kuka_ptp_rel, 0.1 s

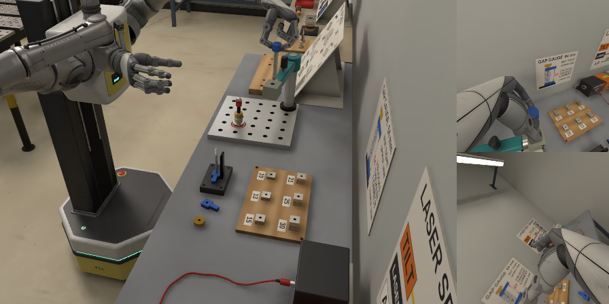R joints -31 107 65 144 -144 90 -9, 493 -406 1187, 99 13 -3, 13 -99 8, 104, tips 9 -10 133, 25 112 135, 7 113 135, -11 113 131. L joints 124 28 -91 72 102 -50 81, 722 -185 1176, -5 -50 -87, -100 8 1, 11, tips 16 -30 122, 18 -65 123, 7 -48 68, -11 -46 60. Torso joints 571. Base. Camera 844 -1266 1621, -19 78 -60, 97 24 0

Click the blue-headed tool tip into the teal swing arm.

R: PTP_REL {A1 0.01, A2 0.05, A3 0.01, A4 0.01, A5 0.02, A6 0.04, A7 0.02}
L: PTP_REL {A1 -0.10, A2 0.75, A3 -0.58, A4 1.83, A5 -1.31, A6 1.75, A7 1.85}
L: GRIP(0.0)
